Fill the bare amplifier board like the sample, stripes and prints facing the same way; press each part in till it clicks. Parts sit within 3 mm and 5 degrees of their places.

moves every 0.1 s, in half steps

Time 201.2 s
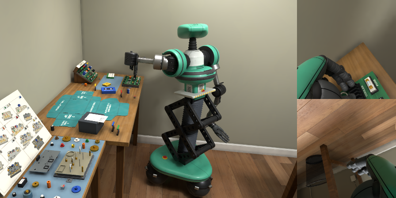C524 R688775684539501408560576526096t515488623i521606624m504606625r487607622l472604602e663672703 L485670773501600500494500400010t515467625i524442626m507442626r490460566l479461560e480608665

Lt500494500i500506500m500506500
Lt500494499i499506499m500506499
Lt500494499
Lt500496499
Lt500493498i499504499m499503499r500500498l500500498
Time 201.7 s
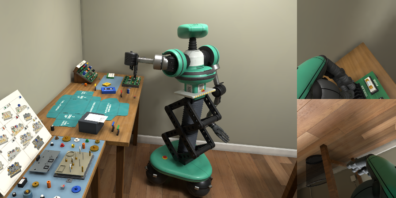C524 R688775684539501408560576526096t515488623i521606624m504606625r487607622l472604602e663672703 L485670773501600500494500400000t515459624i524449625m507449625r490460566l479461560e480608665

L500500500t500494498r500500497l501500497
L500506500t500497499i500502499m500502499r500500497
L501512499t501497499i500502499m500502499r500500497l500500498e500498500
L500518497r500499498l500499498
L500522497t501495498i499503499
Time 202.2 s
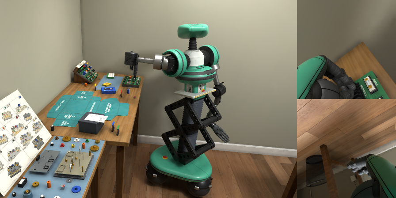C524 R689775684539501408560576526096t515488623i521606624m504606625r487607622l472604602e663672703 L485671772501600500494500400000t515459624i524450625m506450625r490459561l479460556e480608665

L500528500t501491497i498505499m500504498r500499498l500499498
L500534500t501489496i498505498m500505497r500500497l500499498
L499536499r500499497l500499498
L497532500r500499497l500499498
L497516500m499504498l500499498
